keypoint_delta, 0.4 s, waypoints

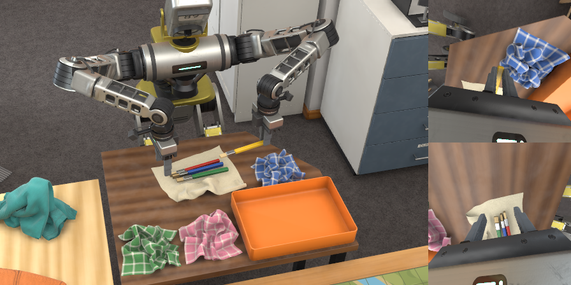R -125 1292 1321, -1 100 0, -41 -1 91, 60. L 188 1281 1429, 0 100 0, 44 0 -90, 13. Base. Camera 2164, 1 67 74, 100 -2 0

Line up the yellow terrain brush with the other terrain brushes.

R581517529503499500504500501 L500500500499501505502501497 B500500500
